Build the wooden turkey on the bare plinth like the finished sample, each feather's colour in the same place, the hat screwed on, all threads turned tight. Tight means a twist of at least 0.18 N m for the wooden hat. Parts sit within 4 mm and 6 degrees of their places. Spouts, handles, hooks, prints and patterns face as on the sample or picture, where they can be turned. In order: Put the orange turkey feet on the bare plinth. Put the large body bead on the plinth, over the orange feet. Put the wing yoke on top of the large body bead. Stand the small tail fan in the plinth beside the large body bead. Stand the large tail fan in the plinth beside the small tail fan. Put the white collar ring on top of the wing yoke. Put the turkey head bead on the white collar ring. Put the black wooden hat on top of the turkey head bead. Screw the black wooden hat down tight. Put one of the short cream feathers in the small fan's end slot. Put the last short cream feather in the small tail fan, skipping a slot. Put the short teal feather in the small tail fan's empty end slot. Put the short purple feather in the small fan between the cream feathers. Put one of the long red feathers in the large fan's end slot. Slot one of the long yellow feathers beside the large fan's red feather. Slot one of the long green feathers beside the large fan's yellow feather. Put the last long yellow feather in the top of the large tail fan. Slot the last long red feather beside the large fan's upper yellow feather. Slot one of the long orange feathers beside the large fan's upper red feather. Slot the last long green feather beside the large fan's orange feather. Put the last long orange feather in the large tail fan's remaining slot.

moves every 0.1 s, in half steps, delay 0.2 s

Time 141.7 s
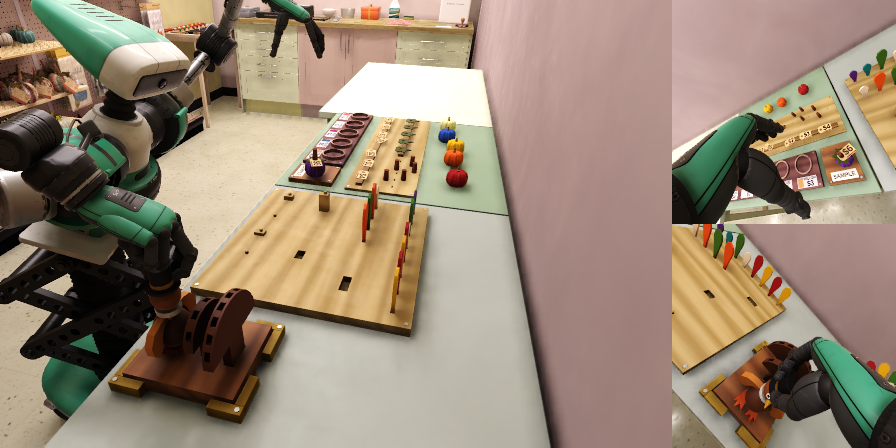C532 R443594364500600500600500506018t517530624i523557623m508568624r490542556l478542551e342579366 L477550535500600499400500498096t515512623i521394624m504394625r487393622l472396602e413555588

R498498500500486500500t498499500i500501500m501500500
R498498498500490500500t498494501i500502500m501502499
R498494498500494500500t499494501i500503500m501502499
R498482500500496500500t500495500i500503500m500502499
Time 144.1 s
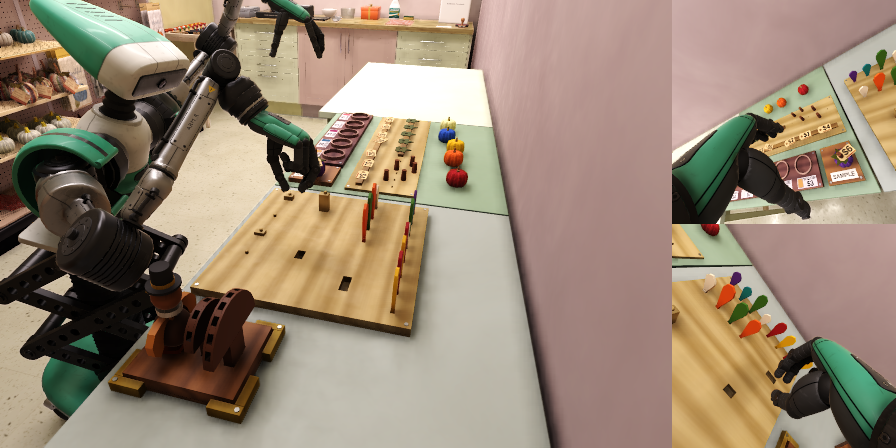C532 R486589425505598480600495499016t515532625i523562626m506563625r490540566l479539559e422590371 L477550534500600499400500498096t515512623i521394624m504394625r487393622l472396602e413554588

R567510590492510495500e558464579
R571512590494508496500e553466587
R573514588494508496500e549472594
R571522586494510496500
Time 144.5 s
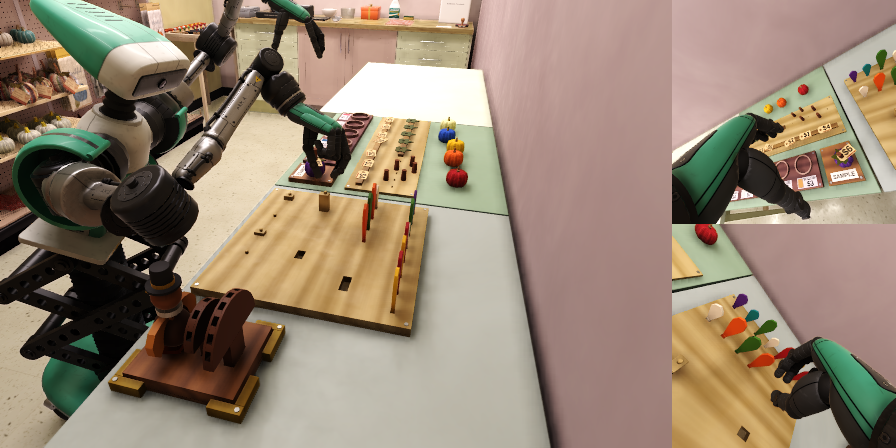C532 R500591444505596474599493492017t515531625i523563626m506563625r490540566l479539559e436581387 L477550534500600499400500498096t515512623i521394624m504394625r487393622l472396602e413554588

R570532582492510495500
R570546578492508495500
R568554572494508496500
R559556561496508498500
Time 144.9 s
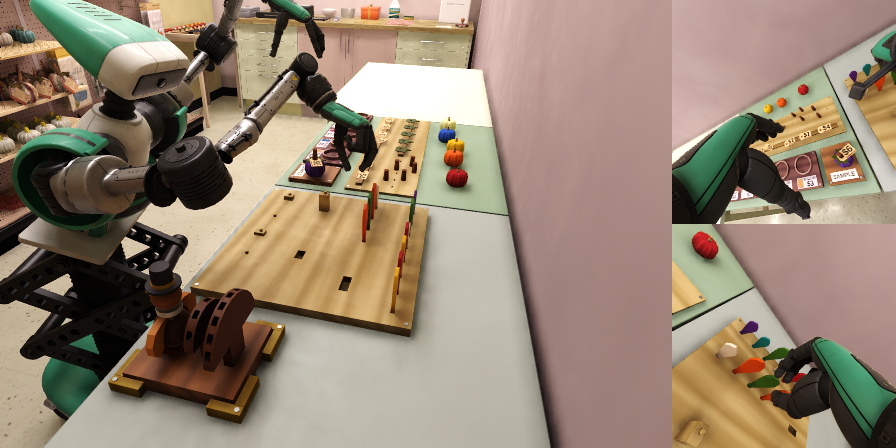C532 R516597462505594468598489485017t515531625i523563626m506563625r490540566l479539559e445577408 L477550534500600499400500498096t515512623i521394624m504394625r487393622l472396602e412554588

R546552548496506498500
R528540526
R511530509
R504516498
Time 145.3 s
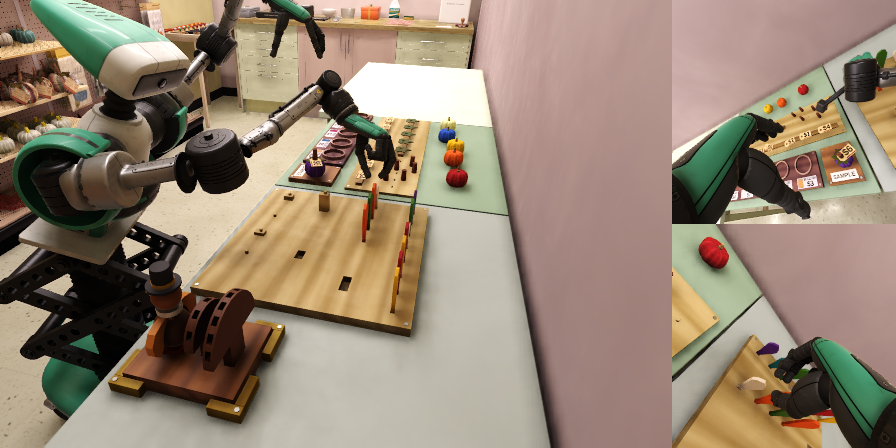C532 R527607474505593463597486480017t515531625i523563626m506563625r490540566l479539559e449580428 L477550534500600499400500498096t515512623i521394624m504394625r487393622l472396602e413554588

hold
hold
hold
hold
hold
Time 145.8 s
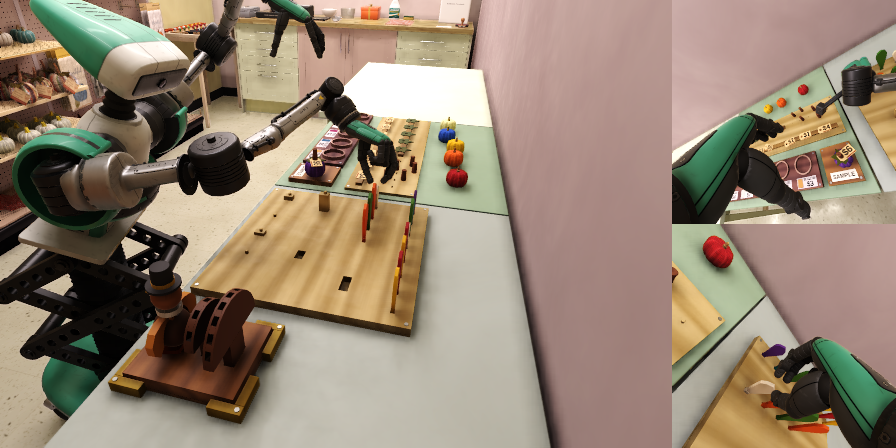C532 R528610475506593464597486480017t515531625i523563626m506563625r490540566l479539559e449582430 L477550534500600499400500498096t515512623i521394624m504394625r487393622l472396602e412554588

R500502498
hold
R498500498
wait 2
R500512500
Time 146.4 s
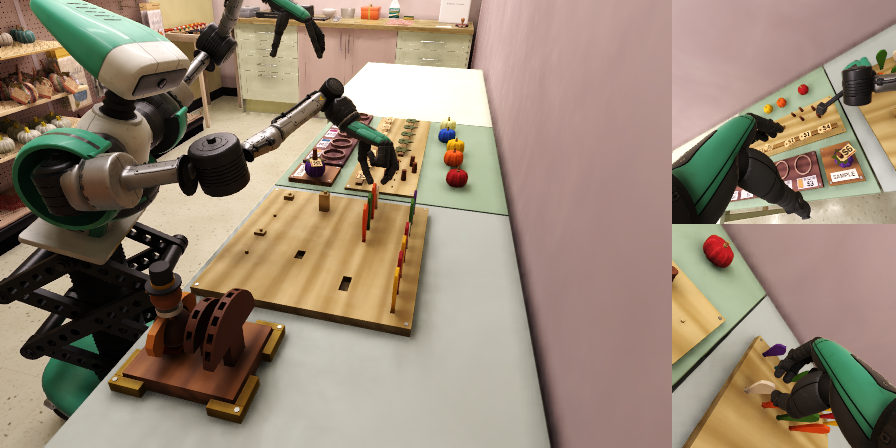C532 R528610474506593464597487481017t515531625i523563626m506563625r490540566l479539559e449582430 L477550534500600499400500498096t515512623i521394624m504394625r487393622l472396602e412554588

R502526500
R502532498e500508494
R500526500t500504500i500496500m500497500
R498514500500500498500t500506500i500494500m500495500
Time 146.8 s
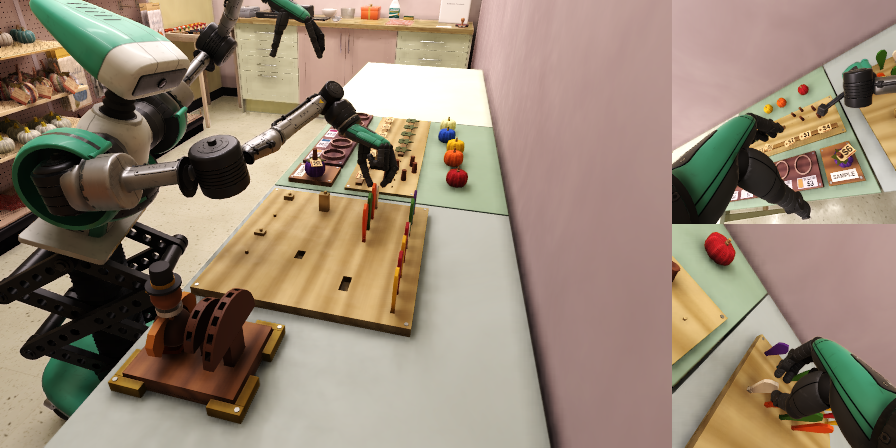C532 R528613474506593464597487480017t515531625i523563626m506563625r490540566l479539559e450583429 L477550534500600499400500498096t515512623i521394624m504394625r487393622l472396602e412554588

Rt500506500i500494500m500495500
R500502500t500506500i500493500m500495500
Rt500505500i500494500m500495500
Rt500501500m500495500
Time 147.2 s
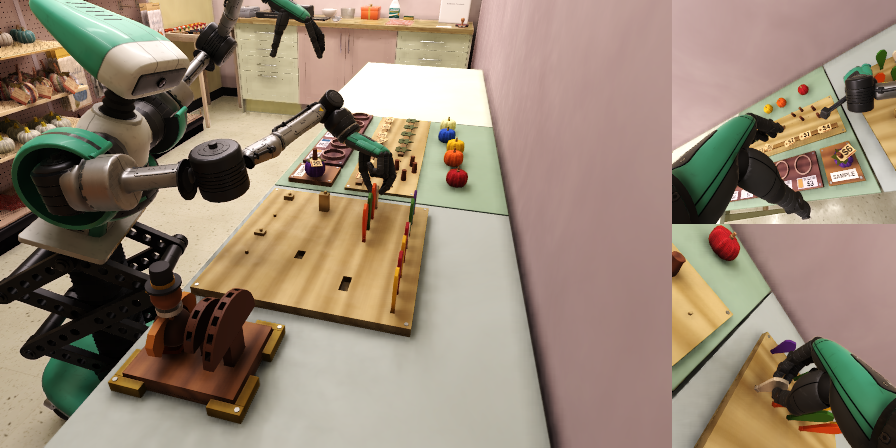C532 R528617474506593464597486480007t515536625i524558626m506559625r490540566l479539559e450584428 L477550534500600499400500498096t515512623i521394624m504394625r487393622l472396602e412554589

Rt501505498i499496498m500498499
R500498500t501513495i499494497m500496497r500500498l500500498
R500494500t502519492i498493496m499495496r500500497
R500482500t502519493i498492497m499493496l501500497
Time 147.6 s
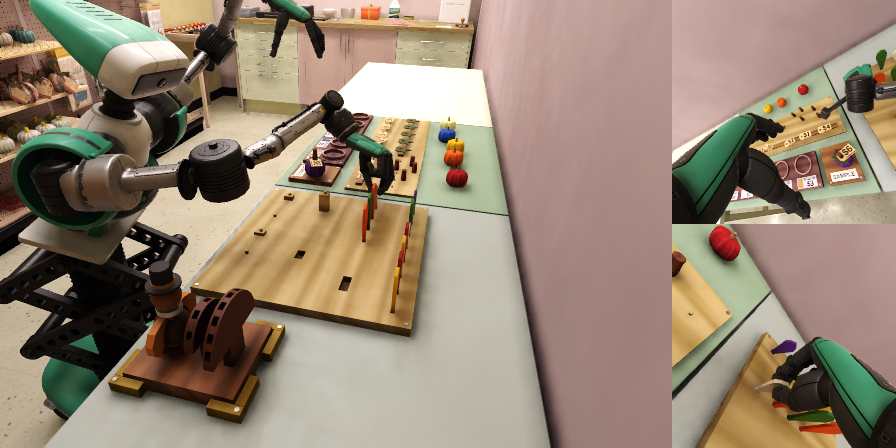C532 R528617474506593464597486480003t515536625i524554626m506555626r490540566l479539559e450584428 L477550534500600499400500498096t515512623i521394624m504394625r487393622l472396602e412554589

R498466500t503517494i498491497m499492496r500500497
R492446495504500498500r500500497l501501498
R485430491510500497500l500500498
R477414482518500495500r500500497l500500498
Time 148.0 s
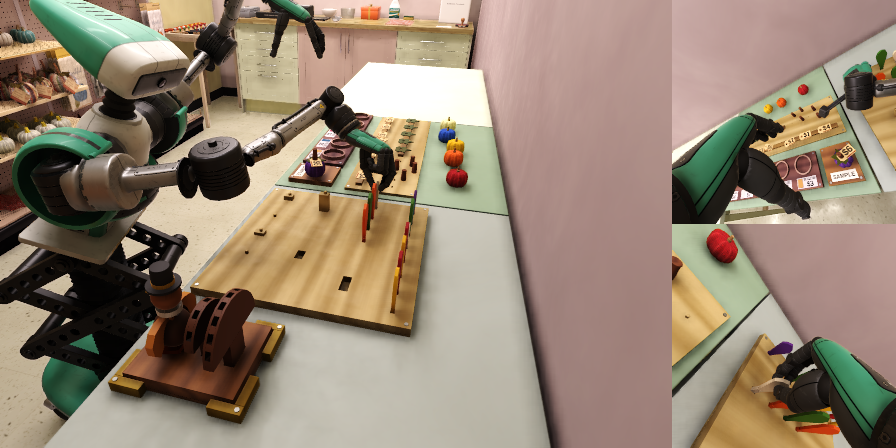C532 R528614474506593464597486480001t515539624i524554626m506556625r490540563l479539556e449583429 L477550534500600499400500498096t515512623i521394624m504394625r487393622l472396602e412554589

R468406473525500494500e489466443
R457422456527500494500i497491496r500501497l500501498
R450448442525500494500
R444476423522500496500
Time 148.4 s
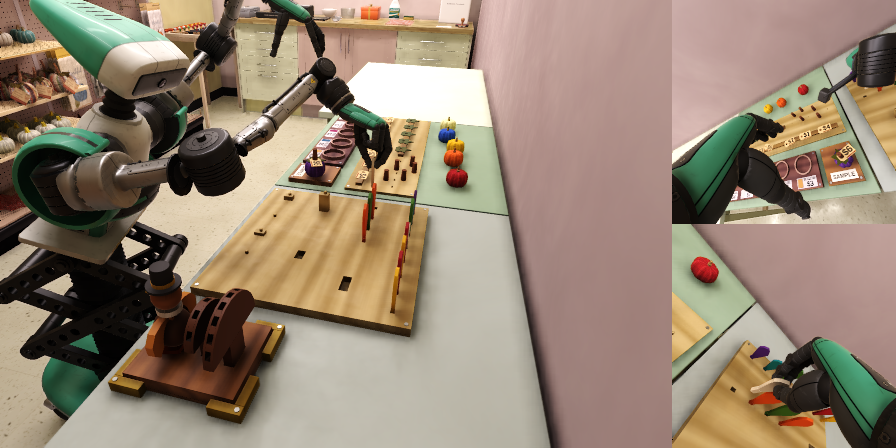C532 R524597471510597476597485479001t515539624i525554626m506556625r490540560l479539554e448577421 L477550534500600499400500498096t515512623i521394624m504394625r487393622l472396602e412554588

R439496411522500496500r500501498l500501498
R438506403522500496500
R438508403522500496500e435534384
R438508403520498498500r499502499e422530391
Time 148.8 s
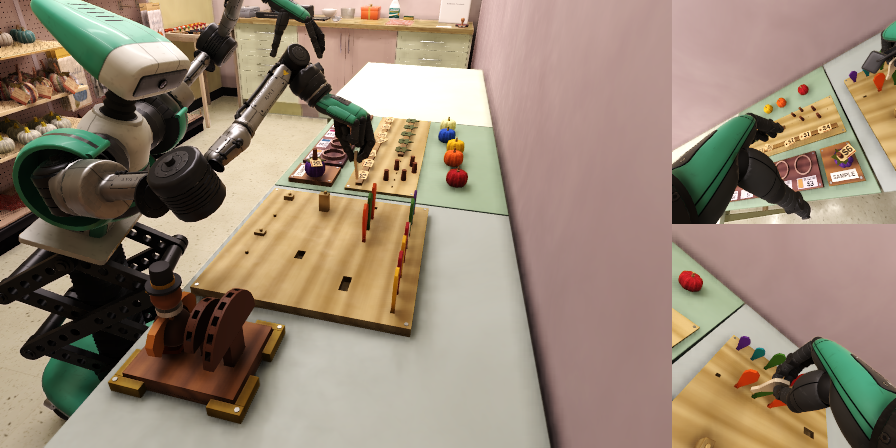C532 R512590457514599493596484476001t515539624i524554626m506556625r490541557l479541552e442580398 L477550534500600499400500498096t515512623i521394624m504394625r487393622l472396602e413554588

R438508403520498498500e412530401
R440508403518500497500e401526410
R442506401518500497500
R442504401518500497500
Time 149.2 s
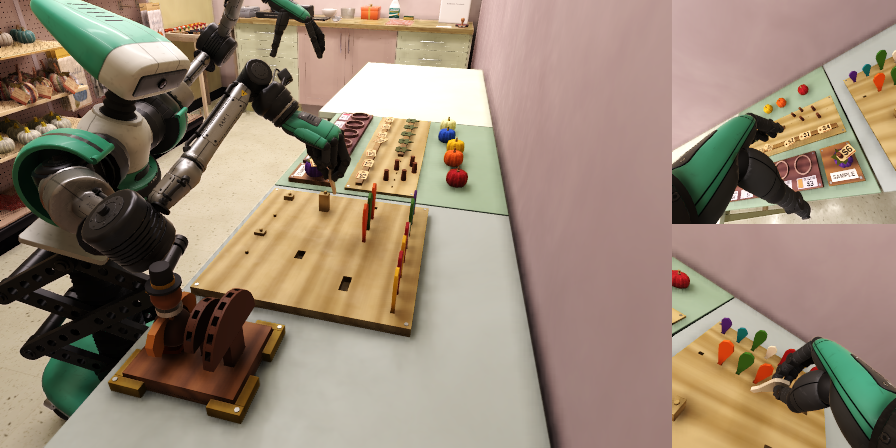C532 R499591437518598509595484474001t515539624i524554626m506556625r490543556l478541551e426587375 L477550534500600499400500498096t515512623i521394624m504394625r487393622l472396602e413554588

R444502401518500497500
R446500399518500497500
R448498400516500497500
R450496398516500497500
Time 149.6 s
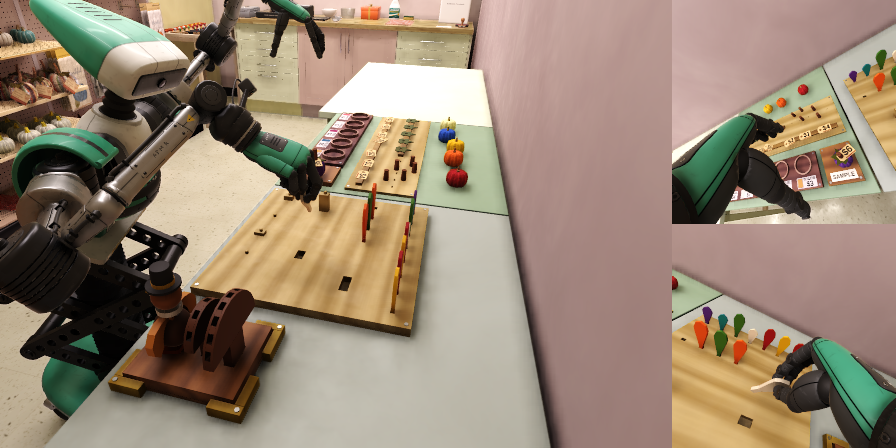C532 R487592416521595521595485472001t515539624i524554626m506556625r490543556l478541551e401590359 L477550534500600499400500498096t515512623i521394624m504394625r487393622l472396602e412554588

R452496398516500497500e376492500
R452494396516500497500e393498509
R454494396514500497500e413506513
R456492396514500497500e435510513
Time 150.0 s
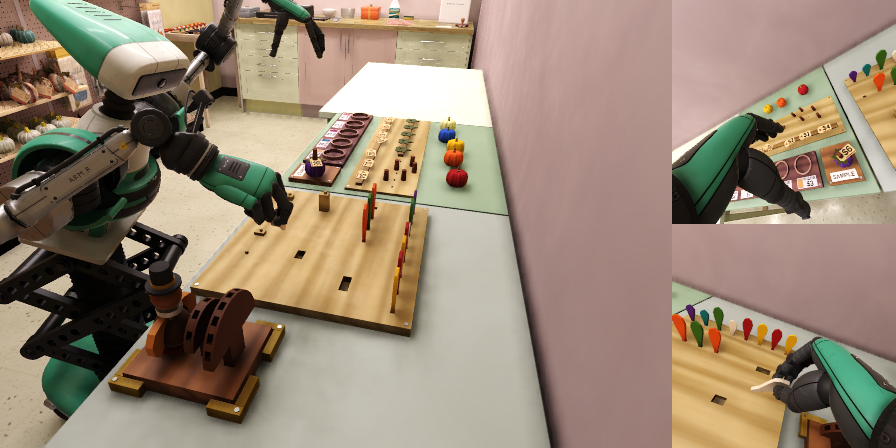C532 R477591395524591533594486470001t515539624i524554626m506556625r490543556l478541551e372588356 L477550534500600499400500498096t515512623i521394624m504394625r487393622l472396602e413554588

R458490396512500497500
R460490394512500497500
R462490395510500497500
R464488395510500497500
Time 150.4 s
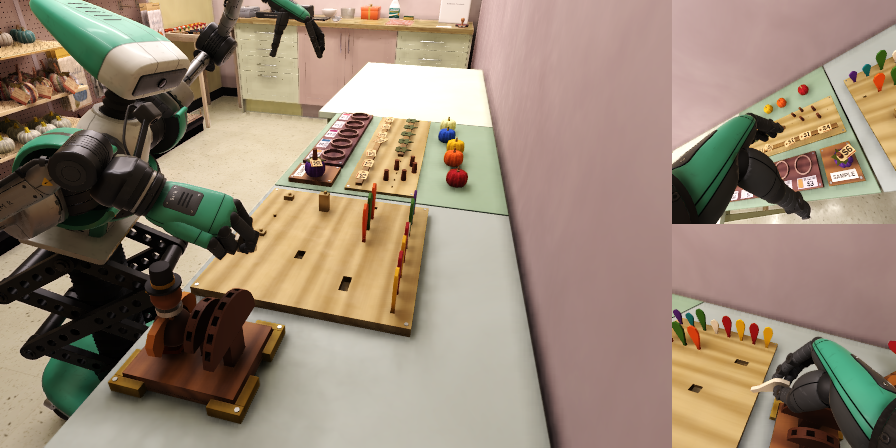C532 R467589373526587542594487469001t515539624i524554626m506556625r490543556l478541551e356590358 L477550534500600499400500498096t515512623i521394624m504394625r487393622l472396602e412554588

R464488397510500499500
R464496401508498499500
R465510409508498499500
R466538425508500499500e496514502
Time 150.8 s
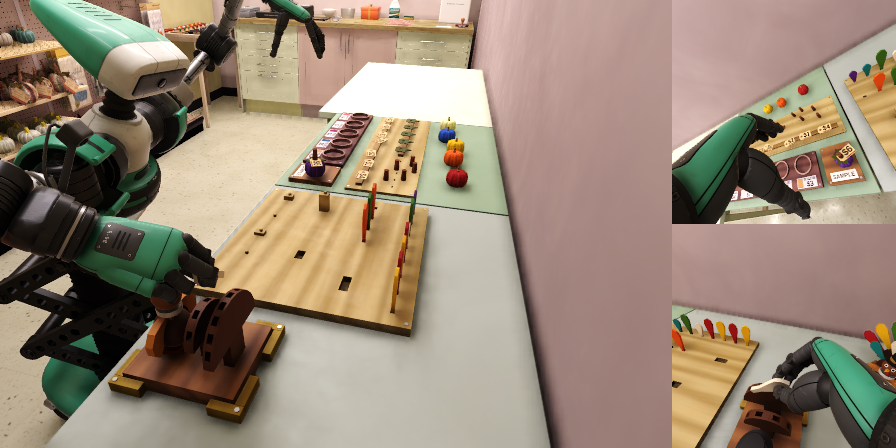C532 R459586351528582549594487467001t515539624i524554626m506556625r490543556l478541551e353591359 L477550534500600499400500498096t515512623i521394624m504394625r487393622l472396602e412554588

R466560445506502498500e481520507
R474560470504502498500
R487544491502500500500
R496526506
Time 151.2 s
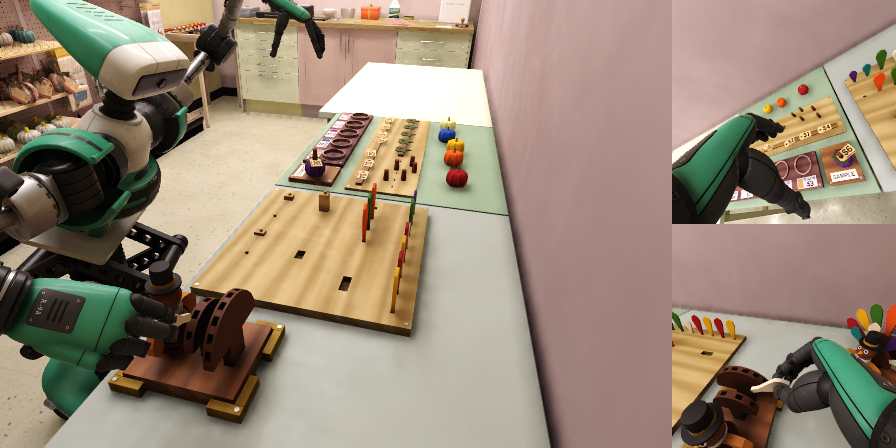C532 R452593334529579554594488467001t515539624i524554626m506556625r490543556l478541551e353593359 L477550534500600499400500498096t515512623i521394624m504394625r487393622l472396602e413554588

R501514510500500500500
R501504508
hold
hold
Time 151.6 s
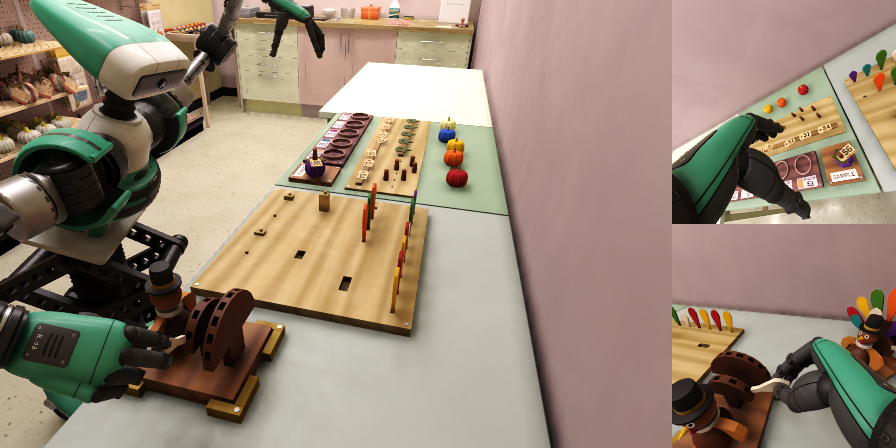C532 R450600334530578555594488467001t515539624i524554626m506556625r490543556l478541551e350595361 L477550534500600499400500498096t515512623i521394624m504394625r487393622l472396602e413554588

R500500500
hold
R502500502502504506500
R504502504503506512500
R504504506503506512500
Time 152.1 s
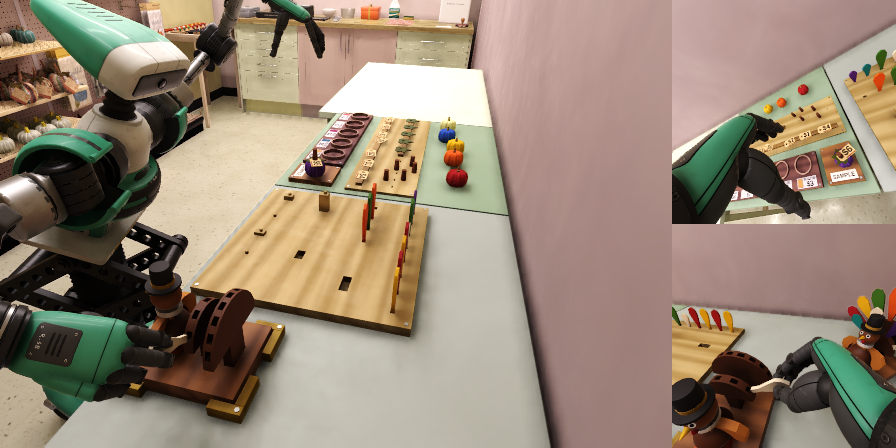C532 R450600335529578555593488466001t515539624i524554626m506556625r490543556l478541551e349595361 L477550534500600499400500498096t515512623i521394624m504394625r487393622l472396602e413554588

R501504508503504508500
R500502506
R500502504
hold
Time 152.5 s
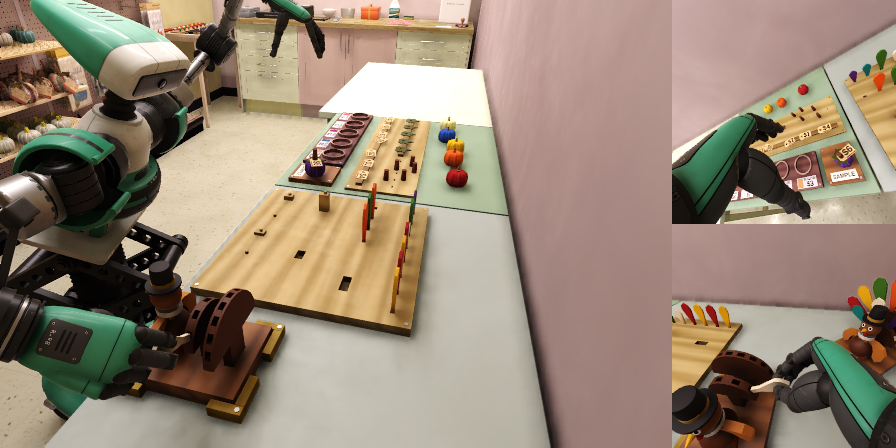C532 R451601336526579556593496463001t515539624i524554626m506556625r490543556l478541551e350593360 L477550534500600499400500498096t515512623i521394624m504394625r487393622l472396602e413554588

R500500502
hold
hold
hold
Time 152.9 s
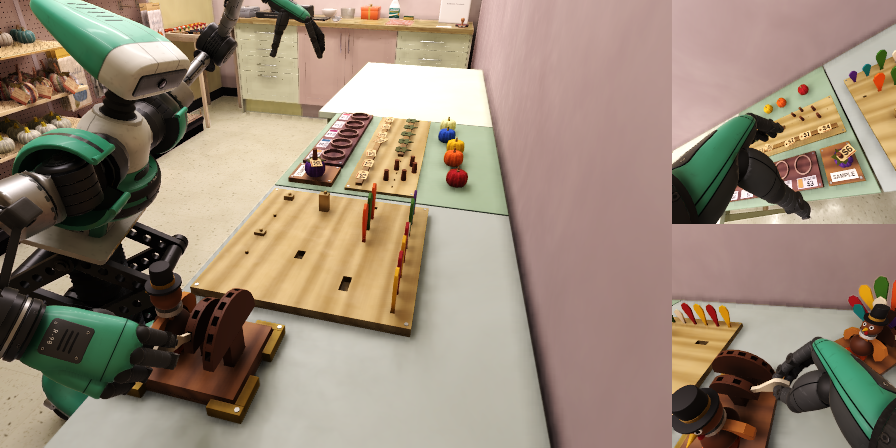C532 R451602336526579556593496463001t515539624i524554626m506556625r490543556l478541551e350593361 L477550534500600499400500498096t515512623i521394624m504394625r487393622l472396602e413554588

R500500504
R502500506
R503502508498500500500
R503504510
R503506512498500502500
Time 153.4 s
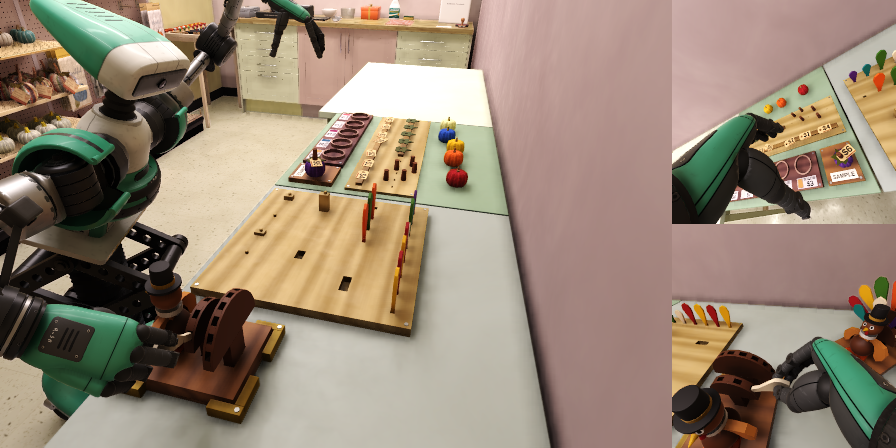C532 R451601337526579556593496463001t515539624i524554626m506556625r490543556l478541551e349593361 L477550534500600499400500498096t515512623i521394624m504394625r487393622l472396602e413554588

R503506512
R503506510t504517494i498490497
R501506510500500500500
R501508510
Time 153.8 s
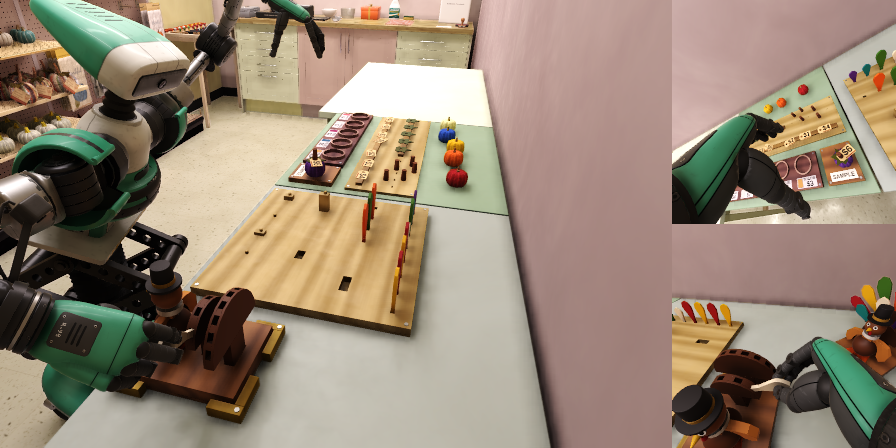C532 R452602339525580555593496462001t515539624i524554626m506556625r490543556l478541551e349593361 L477550534500600499400500498096t515512623i521394624m504394625r487393622l472396602e413554588

R503506510
hold
R502504504
Ri497490496
